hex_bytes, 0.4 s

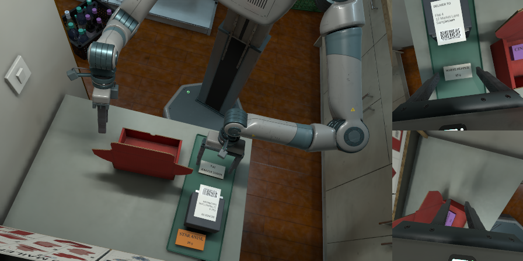R -181 896 436, -7 92 -37, -7 37 93, 44. L 225 999 344, -5 97 -22, -97 0 24, 116. Base. Camera 1909, 14 89 43, 99 -15 0

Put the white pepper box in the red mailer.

800800800800800800A7B7BD7FB93A80080080018A800800800
